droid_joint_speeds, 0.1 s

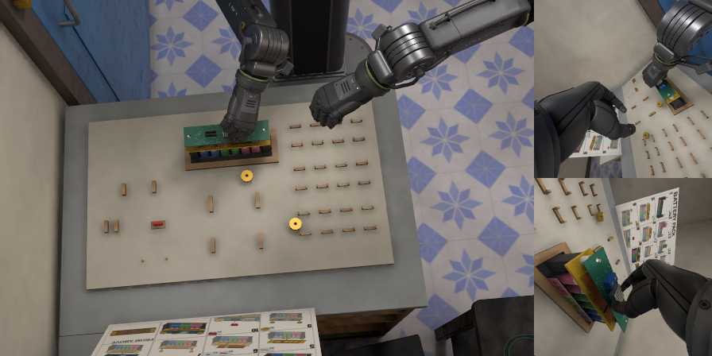R joints -8 4 -19 117 -39 -77 5, 427 -210 122, 3 -57 -82, 100 3 2, 10, tips 13 23 104, 12 55 105, 5 37 53, -8 36 47, -19 35 43. L joints 74 35 -84 105 81 -45 -14, 484 -21 283, 12 -13 -98, -16 98 -15, 13, tips 12 -21 105, 13 -57 105, 6 -37 62, -8 -34 55, -18 -32 50. Torso joints 922. Base. Camera 961 -103 1364, -32 -3 -95, 7 100 -6

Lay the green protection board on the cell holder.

[-0.01, 0.00, 0.00, -0.05, -0.01, 0.05, 0.04, 1.00, 0.000, 0.000, 0.000, 0.000, 0.000, 0.000, 0.000, 0.000, 0.000, 0.000, 0.000, 0.000, 0.000, 0.000, 0.000, 0.00, 0.00, 0.00, 0.00, 0.00, 0.00, 0.00, 0.84, 0.000, 0.000, 0.000, 0.000, 0.000, 0.000, 0.000, 0.000, 0.000, 0.000, 0.000, 0.000, 0.000, 0.000, 0.000, 0.000, 0.000, 0.000, 0.00]
